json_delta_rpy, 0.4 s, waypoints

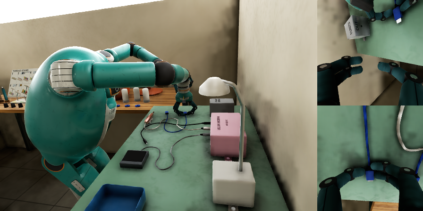R 500 126 1, 3 17 -98, -100 9 -1, 15, tips 0 -19 130, 12 9 130, -12 16 131. L 544 242 114, 71 -31 -64, -54 34 -77, 30, tips 0 24 130, 12 -23 130, -12 -23 130. Base. Camera 384 -936 434, -2 95 -32, 100 -1 -9

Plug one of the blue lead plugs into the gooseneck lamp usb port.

{"right": {"position": {"x": 0.3, "y": 0.1, "z": -0.8}, "grip": 0.03, "thumb": {"thumb_x": 0.0, "thumb_y": 8.2, "thumb_z": -3.4}, "index": {"index_x": 0.0, "index_y": -5.3, "index_z": -2.0}, "middle": {"middle_x": 0.0, "middle_y": -6.0, "middle_z": -2.5}}, "left": {"position": {"x": 0.1, "y": 0.0, "z": 0.0}, "thumb": {"thumb_x": 0.0, "thumb_y": -0.1, "thumb_z": -0.7}, "index": {"index_x": 0.0, "index_y": -0.5, "index_z": 0.1}, "middle": {"middle_x": 0.0, "middle_y": 0.1, "middle_z": 0.1}}, "base": {"forward": 0.0, "left": -0.1, "turn_left": 0.0}}
